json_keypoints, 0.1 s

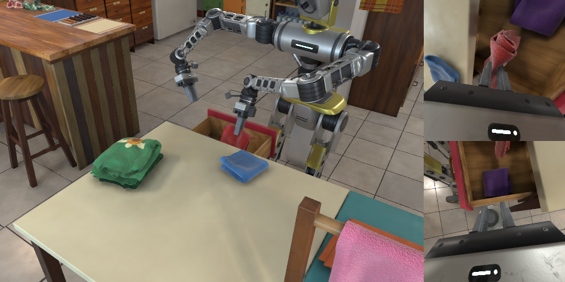R 340 -394 884, 15 58 -80, 96 12 26, 26. L 386 -104 850, 49 6 -87, -87 -11 -49, 12. Base. Camera 1413 631 1659, -63 -54 -56, -65 76 1
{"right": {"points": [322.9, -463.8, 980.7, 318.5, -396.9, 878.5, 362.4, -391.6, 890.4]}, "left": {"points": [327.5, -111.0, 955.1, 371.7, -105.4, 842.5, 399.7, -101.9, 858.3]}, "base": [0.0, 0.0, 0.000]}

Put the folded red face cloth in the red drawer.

{"right": {"points": [323.1, -463.8, 980.9, 318.6, -396.9, 878.8, 362.6, -391.6, 890.6]}, "left": {"points": [337.0, -108.8, 940.5, 386.9, -102.2, 830.7, 409.5, -99.2, 844.4]}, "base": [0.1, 0.0, 0.000]}
